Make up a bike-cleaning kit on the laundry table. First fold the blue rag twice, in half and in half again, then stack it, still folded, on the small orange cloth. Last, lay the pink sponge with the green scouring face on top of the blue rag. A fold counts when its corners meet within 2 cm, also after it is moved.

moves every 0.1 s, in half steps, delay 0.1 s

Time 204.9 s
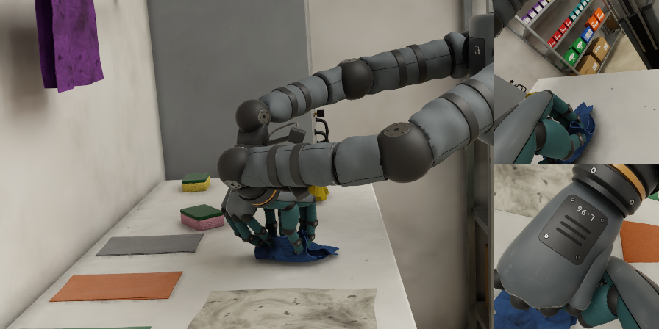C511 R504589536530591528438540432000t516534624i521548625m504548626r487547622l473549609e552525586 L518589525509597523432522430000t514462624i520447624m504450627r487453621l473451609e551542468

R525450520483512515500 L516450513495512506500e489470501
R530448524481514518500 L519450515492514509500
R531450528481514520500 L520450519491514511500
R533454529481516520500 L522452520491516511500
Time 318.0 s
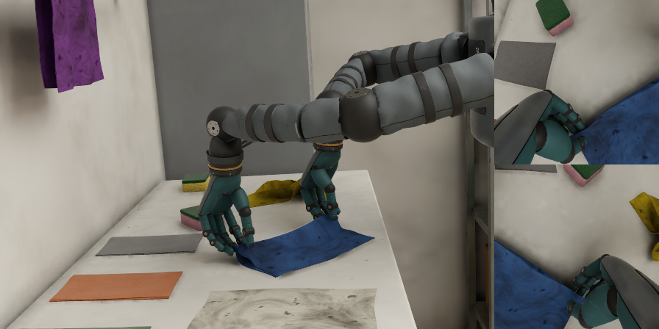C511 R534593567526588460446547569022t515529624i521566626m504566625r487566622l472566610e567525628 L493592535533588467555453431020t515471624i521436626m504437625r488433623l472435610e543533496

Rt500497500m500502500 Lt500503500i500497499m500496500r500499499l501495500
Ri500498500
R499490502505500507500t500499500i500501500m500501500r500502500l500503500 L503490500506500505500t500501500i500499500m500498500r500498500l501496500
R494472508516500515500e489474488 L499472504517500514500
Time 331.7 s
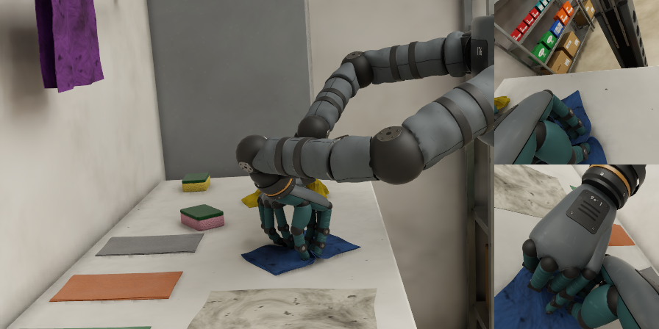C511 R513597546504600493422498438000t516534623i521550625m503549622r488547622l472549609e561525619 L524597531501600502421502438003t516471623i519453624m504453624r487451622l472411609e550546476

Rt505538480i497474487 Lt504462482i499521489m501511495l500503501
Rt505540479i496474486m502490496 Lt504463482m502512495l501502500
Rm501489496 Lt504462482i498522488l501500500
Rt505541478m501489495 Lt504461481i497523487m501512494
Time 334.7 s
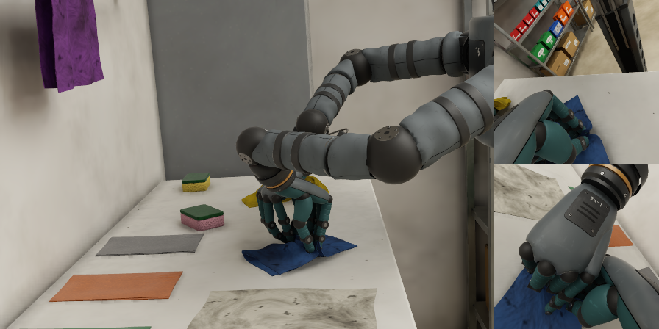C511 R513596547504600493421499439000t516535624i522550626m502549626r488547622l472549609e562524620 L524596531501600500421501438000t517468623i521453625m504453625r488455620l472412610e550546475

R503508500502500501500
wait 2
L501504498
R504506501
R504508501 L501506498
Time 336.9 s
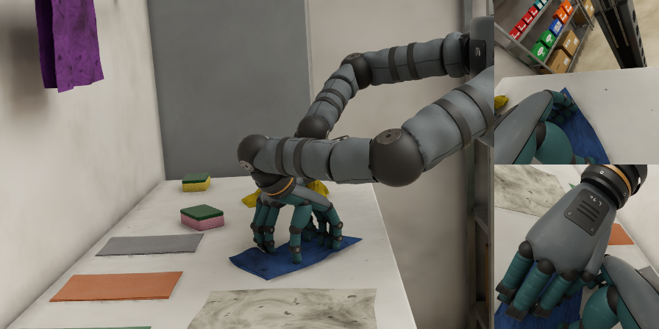C511 R513597547504600494421499439081t516500623i520597622m506596623r487587622l472589609e561525619 L524597531501600500422501438080t514499624i520403623m504403623r487411622l473413610e550546475

R506506499t499507502i501487504m499497502r500497500l500498500 Lt501492501i501512503m500505502r500504500l499500499
R506508499t500525501i500481501m498488502l500497500 Lt502477500i500518502m500510502
Rt501542496i500476499m498483501r500496500l500498500 Lt503462496i500522500m500513501l499499499
R506512502t502548491i500475497m499484500 Lt503462493i500520498m500512500l499498499
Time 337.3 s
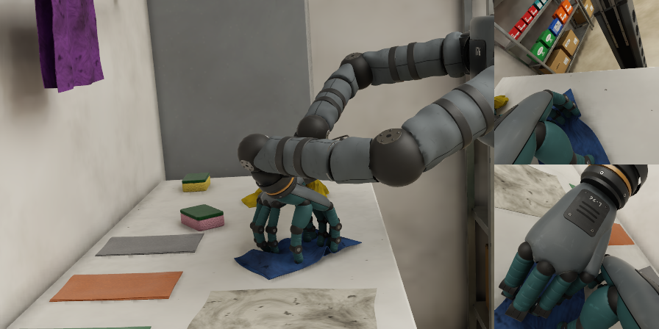C511 R513597547504600494421499439052t516516624i520578625m505587625r487585621l473583611e561525619 L524597531500600500422501438050t515481624i521421625m504412625r487415622l473416611e550546475

Rt502534491i500482497m499485499r500494500l499498498 Lt502476494i500515498m500513499r500507500l499503499
R504510501t500513496i500486498m499486500r500489500l499492498 Lt500494499i500509499m500511500r500512500l499509498
Rt499497501i500492499r500484500l499487498 Lt499506503i500504500r500515500l500512498
Rt498491504i500496501m500494501r500486500l500488499 Lt499509504m500505501r500512499l500510499
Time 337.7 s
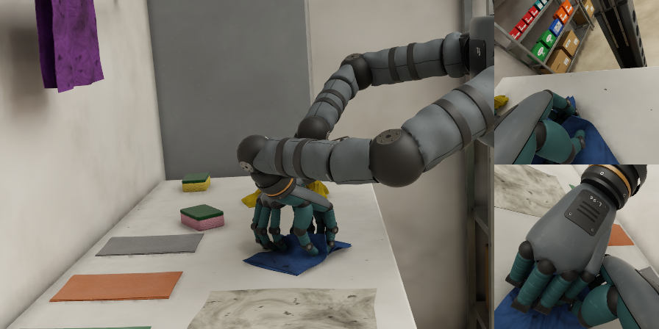C511 R513597546503600493421498438011t518541619i520564624m504572624r487574622l473575609e562526619 L524597531501600501422501438015t517461620i521435624m504426624r487426622l473425609e550547475

R507512503t498492503m500496501r500489500l500491500 Lt499508503i500500501m500503501r500508499l500507500
Rt498492503i500501501l500494500 Lt499506502i500499501r500505500
Rr500496500l500496500 Lt499505501l500503500
R509514502t499495502r500497500l500497500 Lm500502501r500503500l500503500
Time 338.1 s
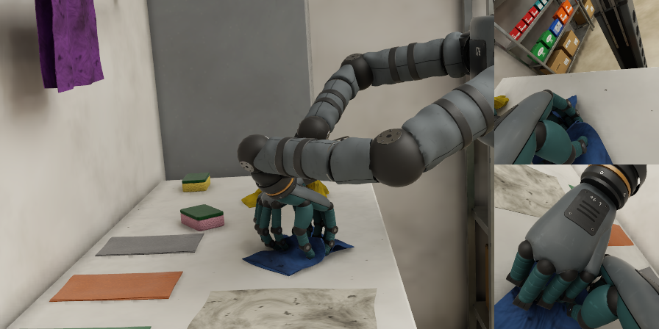C511 R513597546503600493421498438016t516534622i520562624m504568624r487563622l472566609e562526619 L524597531501600501422501438022t515468623i521435625m504428625r487434622l472432609e550547475

Rt499495502 Lt500503501
Rt499494502 Lt500503501
Rr500499500l500499500 Li500499501
Ri501501501m500499501
R506514502 Lr500501500
Rl500499500 Ll500501500
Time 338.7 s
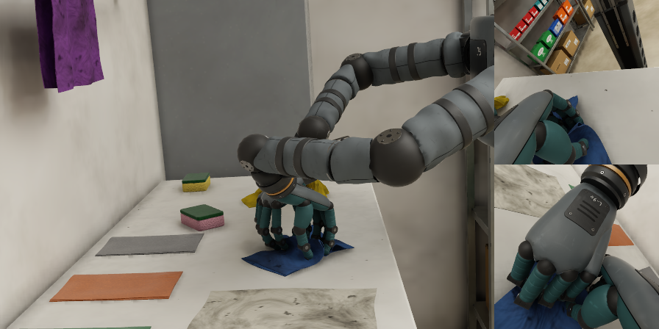C511 R513597546503600493421498439016t516533623i521562625m504567624r487561622l472563609e562526619 L524597531501600501422501438024t515471624i521435625m504429625r487436621l472434609e550546475

Rr500499500 Lm500501500
Rl500499500
R509512502
hold
Rm500499501
hold
R507514503l500499500
Ri500501500r500499500
Rt499496501
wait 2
R507512503
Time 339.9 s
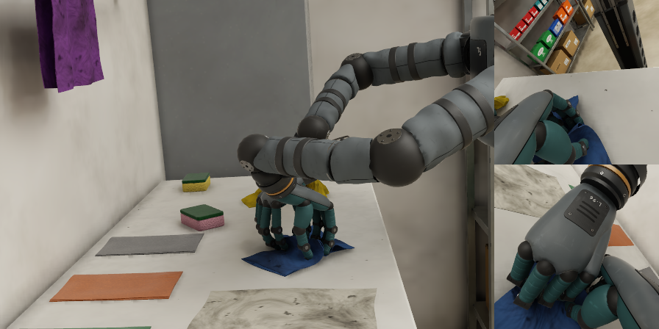C511 R513597546503600493421498438017t516532623i521562625m504566625r487559622l472561609e562526619 L524597531501600501422501438024t515471624i521435625m504430625r487437621l472435609e550546476

hold
hold
R507514503
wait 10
L503504500
R507512503 L503506500
L503508500
hold
R507514503
hold
hold
hold
R506512502
R506510502 L503504500
R507508503 L503502500
R507506503
L503502500
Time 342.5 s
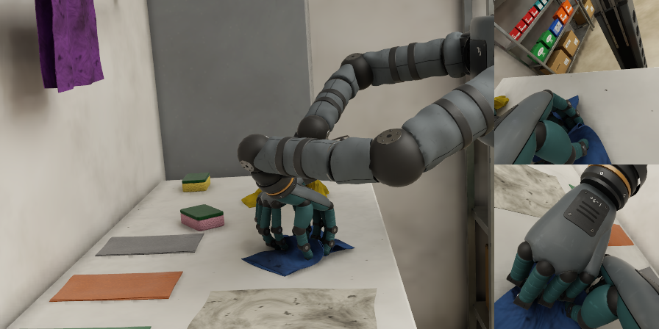C511 R513597546503600494421498438018t516532623i521562625m504566625r487559622l472561609e562525619 L524597531501600501422501438024t515471624i521435625m504430625r487437621l472435609e550547476

L503500500
R506504502
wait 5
R506506499
L503500500
hold
hold
Rt499496501i500502501m500502501r500503501l500503501 Lt500503500i500498500m500498500r500498501l500498501
Rt499487501i500513501m500512501r500513502l499512502 Lt500512501i500489501m500491501r500487501l500491501
Rt499476501i500524501m500521501r500526501l498525501 Lt500522501i500479500m500482500r500480501l498477500
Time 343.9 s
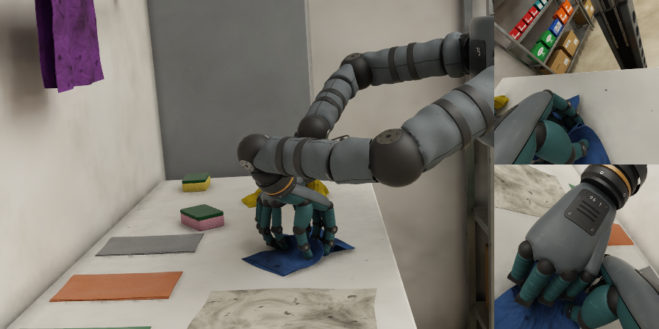C511 R513597547503600494421499439019t516530624i521563625m504566625r487559622l472562609e562525619 L524597531501600500422501438025t515472624i521434626m504430625r487437622l472435610e550546475

R506506502t499474501i500526500m500522501l500524499 Lt500523500i500477499m500481500r500476500l499477499
Rt499477499i500521498m500520499l500519497 Lt500520499i500481498m500484499l501484498
Rt499483498i500509499m500515499r500510498l502509497 Lt500513498i500492499m500490499r500490499l502494498
Rt499488498i500502500m500511499r500507499 Lt501509499i500498500m500494499l501496499
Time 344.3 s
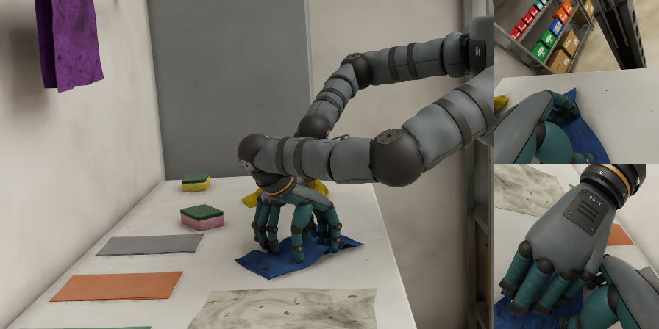C511 R513597547503600494421499439070t516505625i521591625m504589625r487585623l472589609e562525619 L524597531501600500422501438073t515497624i521409625m504409625r487411622l472410609e550546475

Rt499491499 Li500501501m500497500
Ri500498500 Lt500498501
Rt500506501i500497500m500499501r500496500l500497501 Lt500491502i500505501m500502501r500504500l500503501
Rt500519501i500492500m500494501 L503502500t500481501i500509500m500506501r500505500l501505501
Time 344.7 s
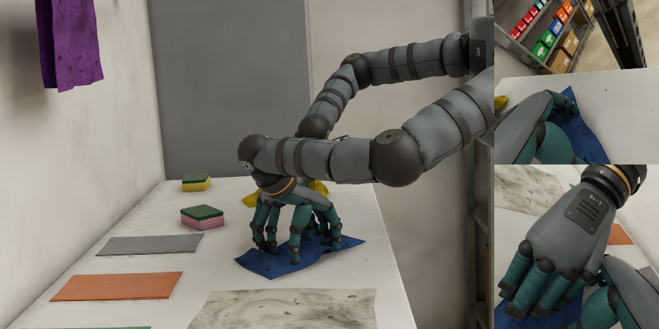C511 R513597547503600494421499439080t515498624i521591626m504595624r487591622l473592608e562525619 L524597531501600500422501438081t515503624i521409625m504404624r487409622l472407608e550547475

Rt501530499i500487500m500490500 Lt501472499i500514500m500509500
R506506499t501529498i500487500m500490500r500498500l500499500 Lt502468496i500515499m500510500
Rt501518498m500491500r500494500l500496500 Lt501479496i500513498m500511499r500506500l500505500
R503506500i500492499m500490500r500489500l500491499 Lt500491498i500510499m500512500r500511500l500510500
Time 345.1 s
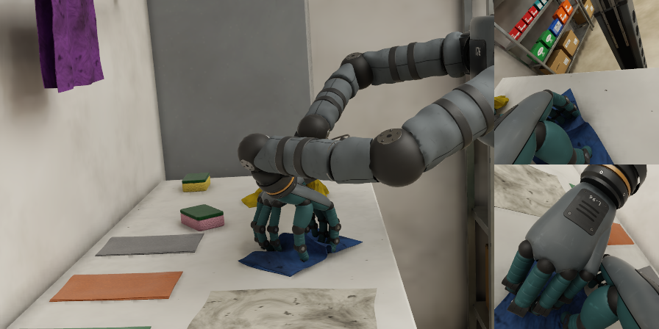C511 R513597547504600494421499439042t516525623i521579625m504585624r487587622l473586610e562525619 L524597531501600500422501438038t516472623i521424625m504414625r487414622l473412609e550547475

R504504501t499500500m500491500r500487500l499490499 Lt499501500i500507499m500510500r500515500l500514500
Rt499497500m500493500r500489500l499491498 Lt499505501i500503500r500512500l500511500
R506504499t499496501m500495501r500492500l499494499 Lt499506502m500504501r500509500l500508500
Lt500505502i500500501l500505500
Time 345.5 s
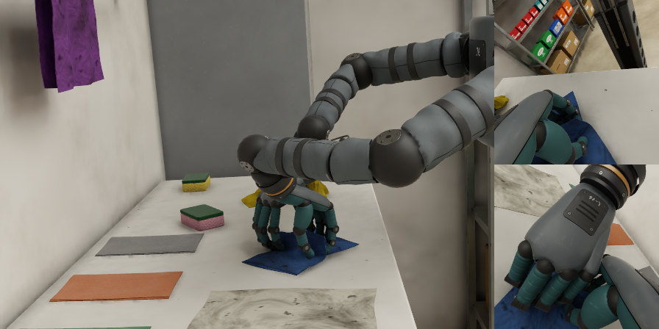C511 R513597547503600494421499438032t516527623i521572625m504576624r487573622l473574609e562525619 L524597531501600501421501438026t516470622i521432624m504425624r487429622l473427609e550547475

Rt500496501i500500501r500497500l500497500 Lt500504502i500499501r500503500
Rr500498500 Li500500501m500502500r500503500l500503500
Rm500499500l500498500 L501504498i500501500m500502500
Ri500499500r500498500 Lm500502500r500503500l500503500
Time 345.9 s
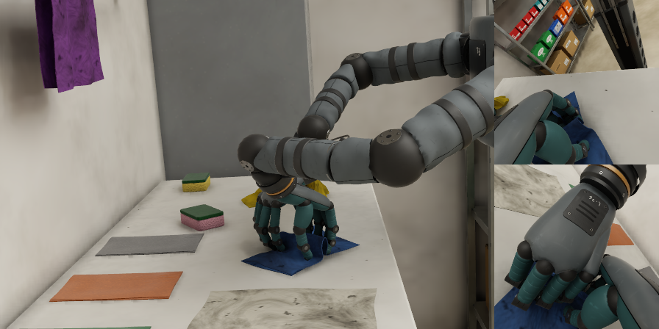C511 R513597547503600494421499439033t516525624i521572625m504573625r487568622l472570609e562525619 L524597531501600501421501438028t515473624i521432625m504427625r487434622l473432609e550547475

Lm500502500
Rl500499500
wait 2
R506508499r500501500 L503506500
R506510499t499497501r500503500l500503500 L503508500i500499500m500501500r500498500l500498500
Ri500501500r500505500l500505500 L501510498t500503500i500498500m500502500r500495500l500495500
R507512501r500505500l500506500 Lr500495500l500495500
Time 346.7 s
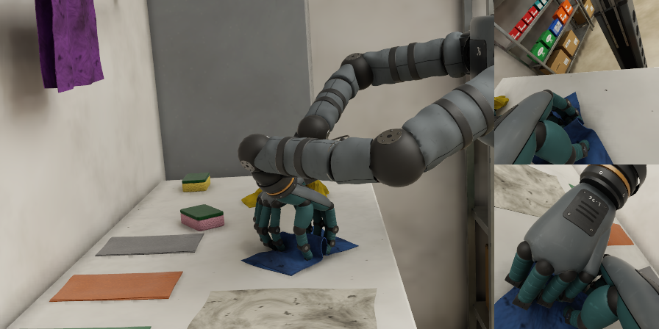C511 R513597547503600494421499439033t515525624i521572625m504573625r487569622l472571609e562526619 L524597531501600501421501438027t515473624i521433625m504429625r487434622l472432609e550547475

Rt500496501m500500501 L501512498i501497501m500502501l500496500
Rt500495501 Lt499504501
Rt500494501 L501510498i501497501
Rt500494501m500500501 Lt499504501m500501501
Rt500493501 Lt499504501i500496501
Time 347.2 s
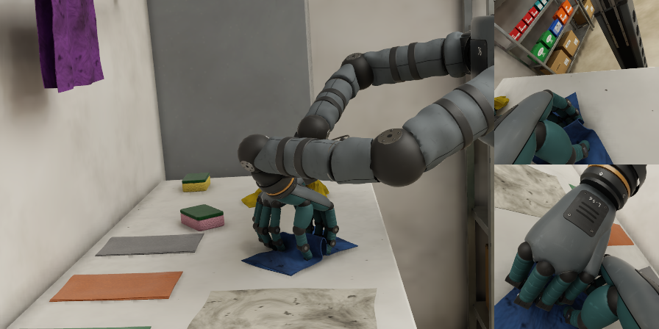C511 R513597546503600494421499439033t515524624i521572625m504572625r487573622l472575609e562526619 L524597531501600501421501438028t515474624i521432625m504430625r487430622l472428609e550547476

Rt500501500i500497500m500497500r500495500l500496500 Lt499499501i500503501m500504501r500505500l500504500
R506514502t500503500i500495500m500495500r500494500l500495500 L501512498t500497500i500505500m500505500r500506500l500505500
Lt500496500i500506500m500505500r500506500l500505500
Ri500495500m500496500r500494500l500495500 Lt500495500i500507500m500505500r500506500l500505500
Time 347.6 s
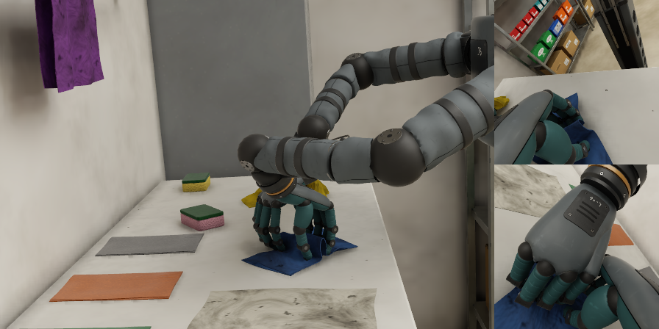C511 R513597547503600494421499439029t515524624i521569625m504569625r487568622l472571609e562526619 L524597531501600501421501438023t515473624i521435626m504434625r487435622l472432609e550547476

Rt500503500i500495500m500496500r500494500l500495500 L503510497m500505500r500506500l500505500
Ri500495500r500494500l500495500 Lt500496500i500506500m500504500r500506500l500505500
R506512499i500495500m500496501r500494500l501494500 Lt500496500i500506500m500504500r500506499l500505500
Rt500503501i500495500m500496501r500494500l501494500 L503512497t500496500i500506500m500504501r500506499l500505500
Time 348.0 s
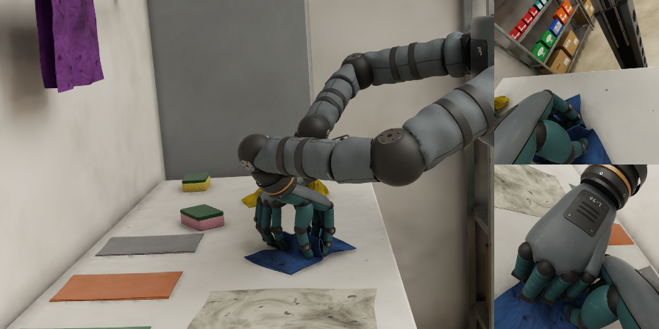C511 R513597547504600494421499439022t515527624i521564625m504564625r487561622l472566609e562526619 L524597531501600501421501438013t515469624i521443626m504439625r487442622l472438609e550547476

Ri500495500m500496501r500494500l500494500 Lt500496500i500506500m500504501r500506500l500505500
Rt500504501i500494500m500496501r500494500l500495500 Lt500495500i500506499m500504500r501505500l500505500
Rt500505500i500494500m500495500r500494500l500495500 L503510497t500494500i500507498m500505500r501506500l501505500
Rt500506500i500493500m500495500r500494499l500494500 Lt500498499m500505500r501507499l501505500
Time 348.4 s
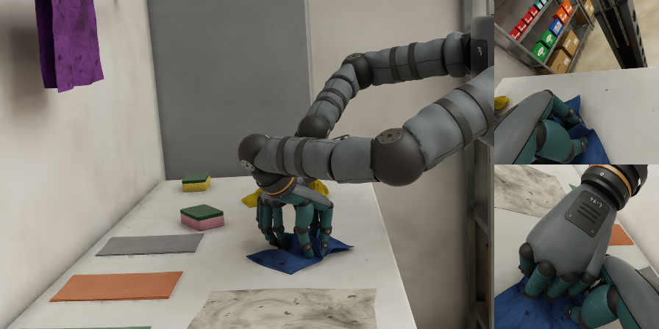C511 R513597547503600494421499439014t515530625i521559626m504558625r487554622l472559609e562525619 L524597531501600501421501438007t515468625i521448626m504444625r487447622l472444609e550547476

Rt499506500i500492499m500495500r500494499l500494500 L503512497i499502499m500505500l501505500
Rt499507500i500497499m500495500l500494500 Lm500506499r500504499l500505500
Rt499502499m500495500l500495500 Lt501493498i499502499m500501499
Rm500494500 L501510496t502476492i499511495m500504497
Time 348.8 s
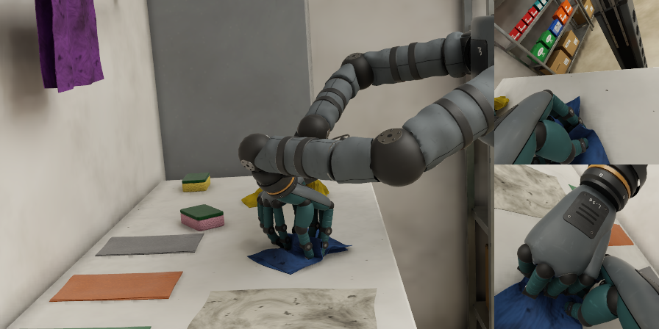C511 R513597546503600493421499439009t516532626i521558627m504554626r487548621l472552610e561525619 L524597531501600501421501438006t514470625i521449625m504448625r487451622l472449610e550547476

R504514501t500516495i499489497m500496498 Lt505461483i498519491m500508495
Rt502533488i499481493m500494496 Lt507454475i498524487m501510494
Rt505546477i498474488m501490494 L503510497t507456476r502508496
Rt505546474i497473486m501488493 Lm501510495l501503499
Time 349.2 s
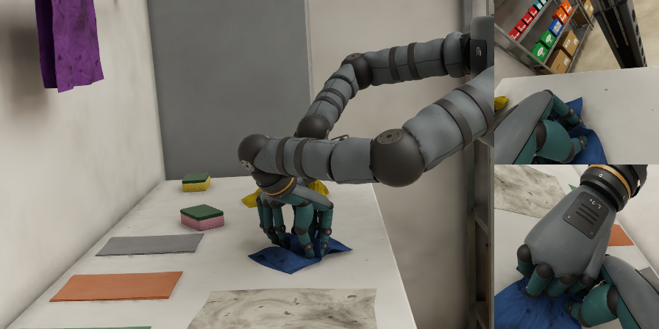C511 R513597546503600494421499439005t517535625i522556627m504553626r487547621l472549610e561526619 L524597531500600501421501438001t515465624i521449625m505449624r487450623l472449610e550547476

Li497525487
Rt505541476i497474487 L501510498
R507514503i497473487 Lt507457476m501511495r501507497
Rt505541476m503486493
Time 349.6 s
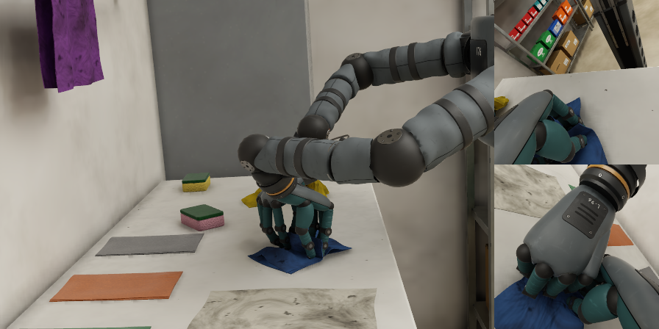C511 R513597546503600493421498439000t517539624i522555626m502553626r487547621l472549610e562526619 L524597531501600501421501439001t515465624i521449626m504449624r488451622l473451609e550547476

R507516503 Li497525487
hold
hold
hold
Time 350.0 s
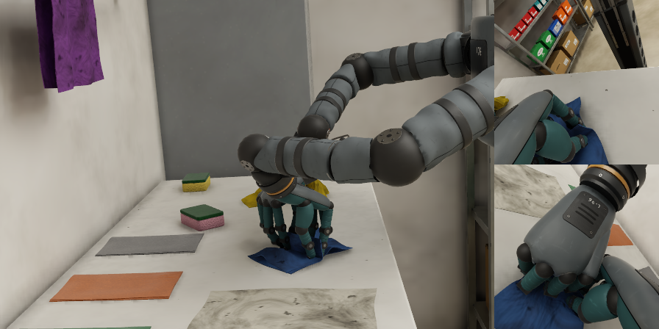C511 R513597547503600493421498439000t518540624i521556627m506554626r487547621l472549610e562526619 L524597531501600501421501438001t515466624i521450626m508450625r487452622l472451609e550547476

L503508497
R507514501
Lt506456475
L501510496
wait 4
R506510499499498494500 L503502500499498502500
R503502497498498490500 L504494501
R502490494 L504484501497498503500
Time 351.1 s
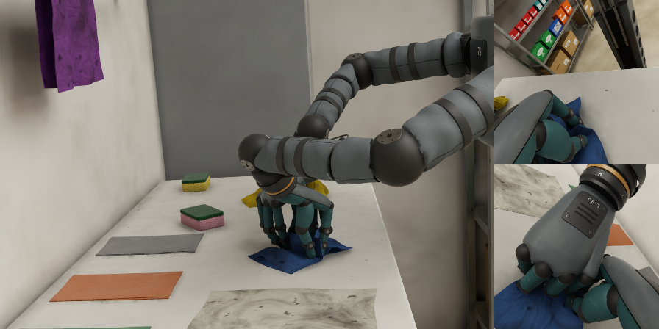C511 R512597547505600493421500438000t518540624i521556627m506554626r487547621l472549610e561525619 L524597531500600500421500438001t515465624i521450626m508450625r487452622l472451609e550547475

R502478494 L503470500497500503500i497526486
R504464495497500500500 L501460498497500503500
R504458498496500502500 L501458498497500503500
R504472498 L503474500
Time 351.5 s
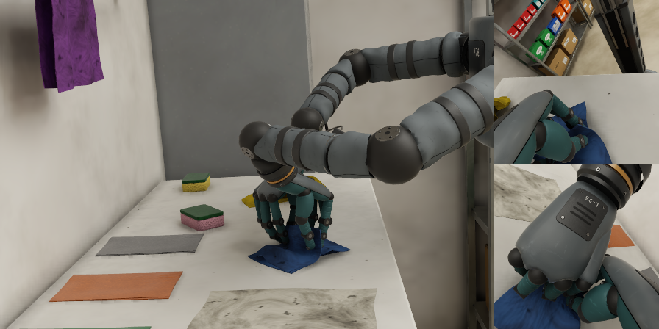C511 R512591546507599492421500438000t518540624i521556627m506554626r487547621l472549610e562522620 L524590531498600498422497438001t516465624i521450626m508449625r487453622l473452609e549544474

hold
hold
hold
hold
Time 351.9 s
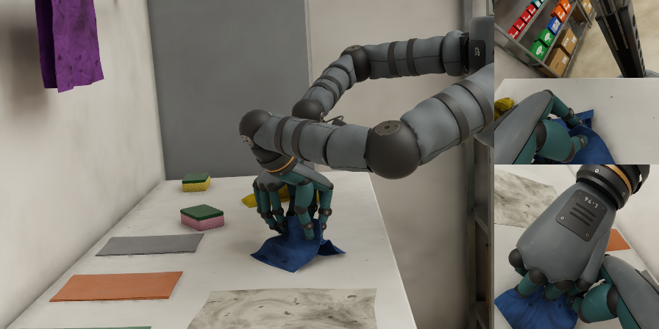C511 R512589545507599491421500438000t518540624i521556627m506554626r487547621l472549610e562521620 L524588531498600498421497438001t516466624i521450626m508449625r487453622l473452609e549543474

R497476495500500503500 L498478496499500504500
R489452488499500504500 L493458492497500507500
R483444483498500506500e493472487 L489450488494500511500e495486503
R480450481496500505500e493476484 L486452486490500512500e489468501
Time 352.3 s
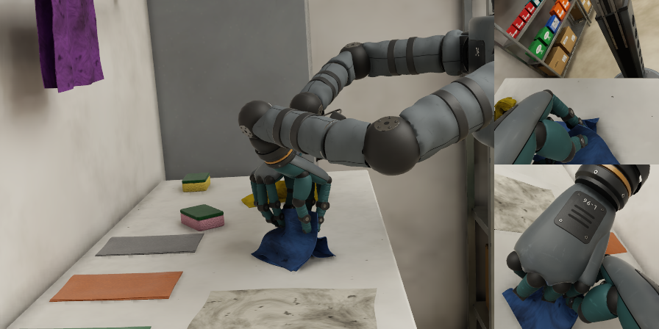C511 R510582544504599490421498438000t518540624i521555627m506554626r487547621l472549610e561517619 L522582530494600496422493438001t516466624i521450626m508450625r487453622l473452609e548541473

R476452478494500508500 L481454482486500517500e486454499
R475456477492500509500 L477456481482500522500
R486472486 L487474487489498514500
L498492496496500505500
